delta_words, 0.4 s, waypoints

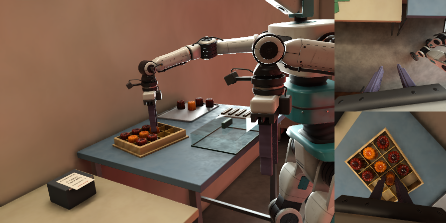R -101 447 1325, 0 100 0, 7 0 100, 36. L 199 339 669, 0 100 0, 47 0 88, 50. Base. Camera 508, -3 28 96, 99 10 0

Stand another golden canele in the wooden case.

R down 5 tipaway 0 open 14 L right 0 B500500500
